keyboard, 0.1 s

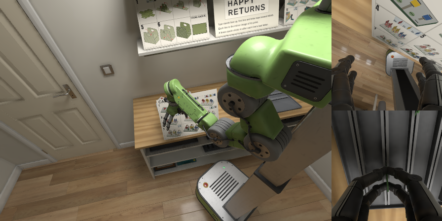R 615 883 1061, 1 100 -4, 17 -4 -99, 0, tips 19 -3 146, 18 4 145, -18 4 145, -18 -3 145. L -10 713 583, 0 100 0, 80 0 60, 126, tips 18 74 147, 18 -74 147, -18 -74 147, -18 74 147. Base. Camera 932, -7 73 68, 100 10 0

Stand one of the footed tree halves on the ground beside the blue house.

R> f1
